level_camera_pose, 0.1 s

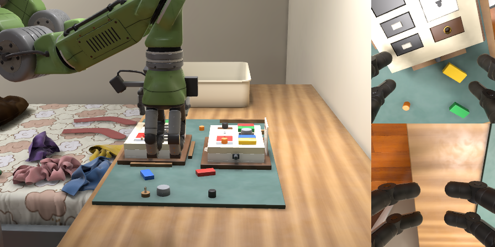R -36 281 812, 0 100 0, 8 0 100, 24, tips 18 -20 130, 18 20 130, -18 20 131, -18 -20 131. L -65 340 1357, 0 100 -1, -89 0 46, 95, tips 18 57 147, 18 -54 147, -18 -54 147, -18 53 147. Base. Camera 430, 0 27 96, 100 2 0
R491570453500600500508500600024t500500500i500500500m500500500r500500500 L484585589500600499411500546095t500500500i500500500m500500500r500500500 B500500500

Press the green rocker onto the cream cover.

L485585600500600500420500559081t500494500i500511498m500511498r500488496
